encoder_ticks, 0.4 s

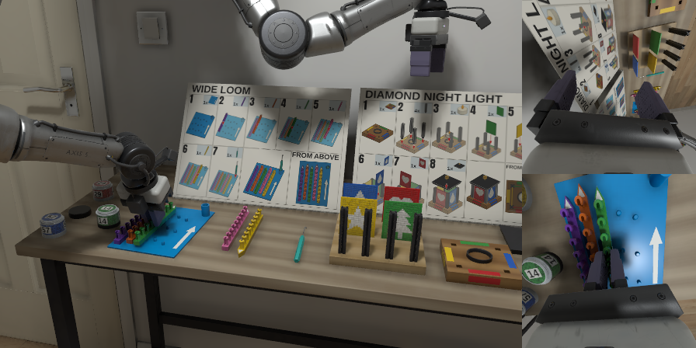R joints -24 20 -57 98 4 -49 144, 30 -13 838, -2 38 -92, 100 3 -1, 10. L joints 34 -13 25 90 -21 -114 140, 555 277 1130, 4 -8 -100, -27 -96 6, 94. Torso joints 705. Base. Camera 552 -832 1300, -30 88 -36, 95 32 -1
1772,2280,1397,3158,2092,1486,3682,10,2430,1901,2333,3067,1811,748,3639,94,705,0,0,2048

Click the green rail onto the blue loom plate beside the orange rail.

1777,2276,1399,3129,2097,1510,3675,0,2431,1901,2333,3067,1811,748,3639,94,705,0,0,2048
